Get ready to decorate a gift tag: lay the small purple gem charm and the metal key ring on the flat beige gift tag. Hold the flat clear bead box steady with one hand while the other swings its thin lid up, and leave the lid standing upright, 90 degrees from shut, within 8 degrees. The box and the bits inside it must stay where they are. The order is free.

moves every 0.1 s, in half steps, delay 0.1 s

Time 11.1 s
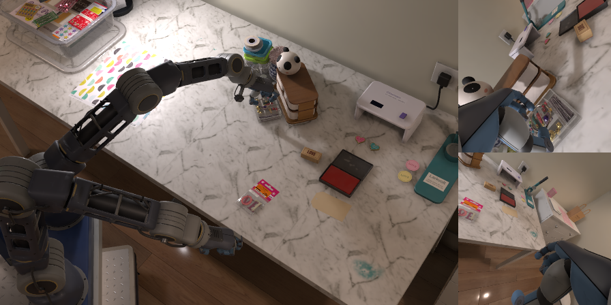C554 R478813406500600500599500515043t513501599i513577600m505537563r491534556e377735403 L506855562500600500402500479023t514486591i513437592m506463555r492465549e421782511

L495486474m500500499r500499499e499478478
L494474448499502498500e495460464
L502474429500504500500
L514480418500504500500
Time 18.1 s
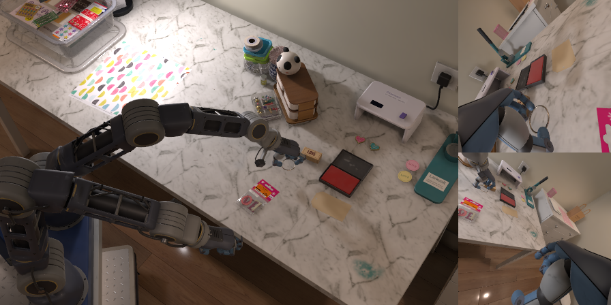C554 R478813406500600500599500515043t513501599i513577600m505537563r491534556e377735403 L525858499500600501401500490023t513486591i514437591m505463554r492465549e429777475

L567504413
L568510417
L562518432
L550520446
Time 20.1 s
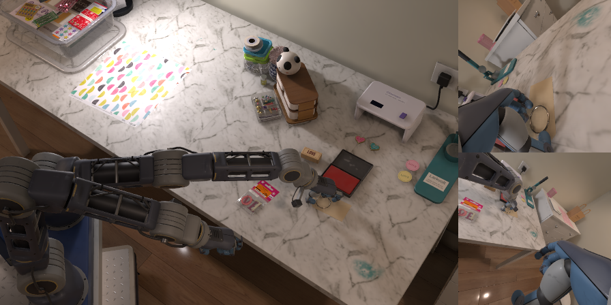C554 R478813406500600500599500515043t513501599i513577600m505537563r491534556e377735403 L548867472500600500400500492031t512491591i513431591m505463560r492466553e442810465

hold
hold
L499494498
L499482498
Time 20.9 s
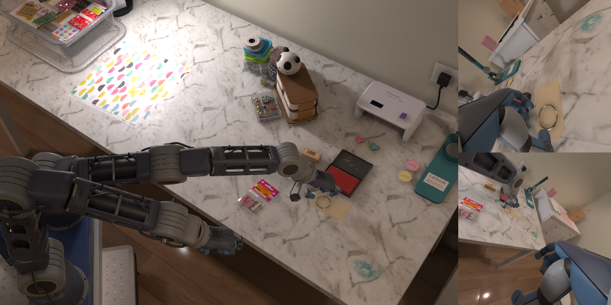C554 R478813406500600500599500515043t513501599i513577600m505537563r491534556e377735403 L546860474500600500400500492026t513488591i513435592m505463563r492466555e441804464

L445458563t500497499i500503499m500500499r500500499e470416513
L445464580500496500500t500497500i500502500m500500499r500501500
L447468589500494500500t500500499i500502499r500500499
L447474594500494500500t501499500i500500501m500500501r500500501
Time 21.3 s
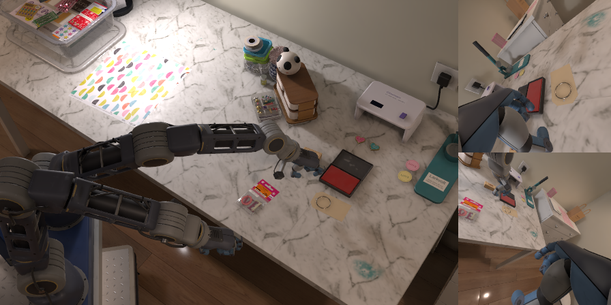C554 R478813406500600500599500515043t513501599i513577600m505537563r491534556e377736403 L535852489501600500401501490021t513485591i514438591m505463562r492466555e434785467

L448478595501494502500t501500500i500502500m500500501r500499500
L450480597500492500500t500498499i500504499m500500498r500500498
L451482598500492500500t500499500i500499500m501500500r500501500
L451486598500494500500i500498500m500500501r500500501
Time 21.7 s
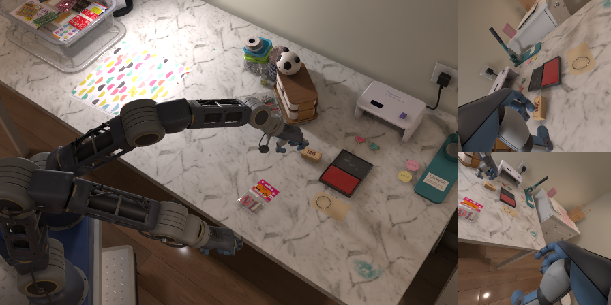C554 R478813406500600500599500515043t513501599i513577600m505537563r491534556e377736403 L524848509501600500401501485019t514484590i514440591m505463561r492466554e428775477

L454490599500494500500m500500501
L455494600500492500500
L458494601500492500500
L460498601500494500500
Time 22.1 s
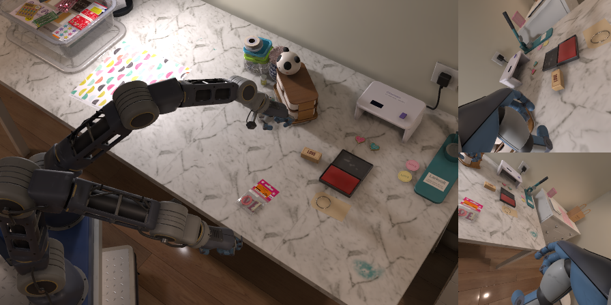C554 R478813406500600500599500515043t513501599i513577600m505537563r491534556e377736403 L515847530501600500402501480020t514483590i514438591m505463562r492466556e423772488

L463504602500494500500e495516551
L470508594500494500500e499522546
L475510583500494500500
L481514571500494500500
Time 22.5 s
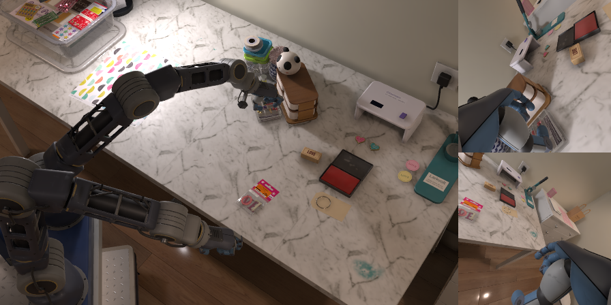C554 R478813406500600500599500515043t513501599i513577600m505537563r491534556e377735403 L508848551500600500403500476020t514483590i514438591m505463562r492466556e421774499

L487516557500496500500
L495510531
L498502511
hold
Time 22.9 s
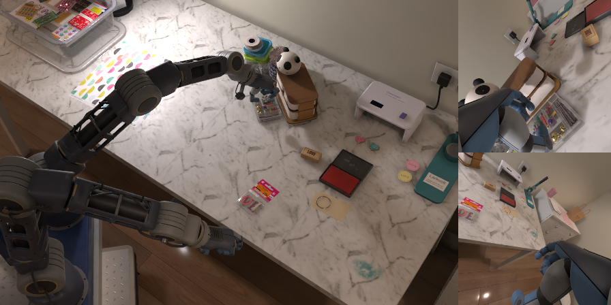C554 R478813406500600500599500515043t513501599i513577600m505537563r491534556e377735403 L506851561500600500404500473020t514483590i514438591m505463562r492466556e421779507

hold
L498524497
L498548497
L496550498
L497534500
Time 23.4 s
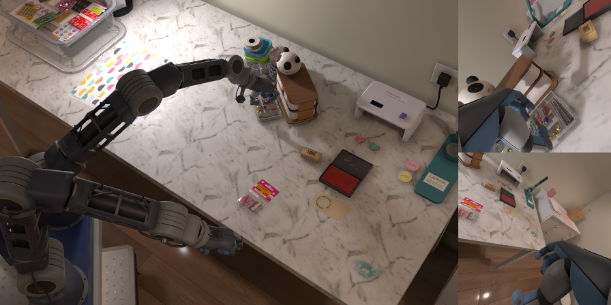C554 R478813406500600500599500515043t513501599i513577600m505537563r491534556e377735403 L506856561500600500404500473020t514483590i514438591m505463562r492466556e422781508

L499520498
L499514498
L497506500
hold
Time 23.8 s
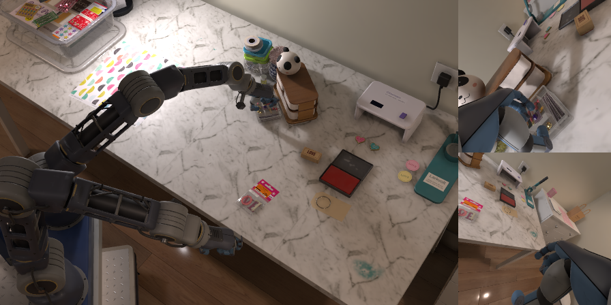C554 R478813406500600500599500515043t513501599i513577600m505537563r491534556e377735403 L506862561500600500404500473020t514483590i514438591m505463562r492466556e422783509

Lt500501500
Lt500495500i500504501
hold
Li500504501
Lt501498500i501505500
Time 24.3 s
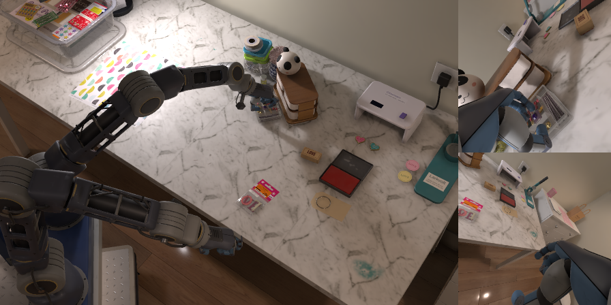C554 R478813406500600500599500515043t513501599i513577600m505537563r491534556e377735403 L506862561500600500404500473016t514480590i514440591m505463562r492466556e422783509

Li501505500
Lt501499500i501505500
L499500498t500498500i500504501
Lt500497500i500504501
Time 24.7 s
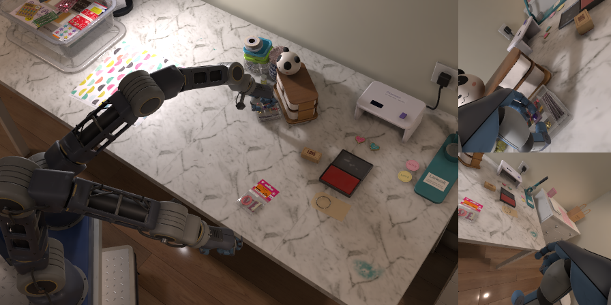C554 R478813406500600500599500515043t513501599i513577600m505537563r491534556e378735403 L506862561500600500404500473010t514478590i515446591m505463562r492466556e422783509

Lt500496500i500504500
Li500505500
Lt500500499i500501500
Lt500498499i500503499m500500498r500500498
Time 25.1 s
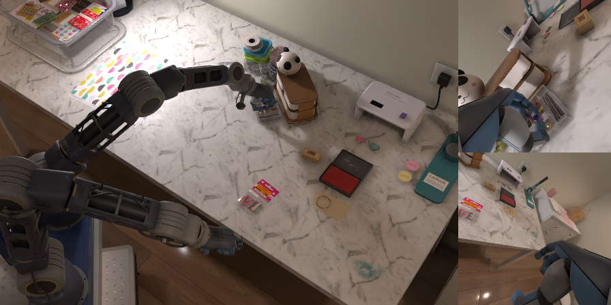C554 R478813406500600500599500515043t513501599i513577600m505537563r491534556e377735403 L506862561500600500404500473006t514475591i515449592m505463562r492466556e422783509

L497500500i501503498m500500497
L497492500t501496499i501504499r500500497
L499484498m500500497
L499472498t500496498r500500498
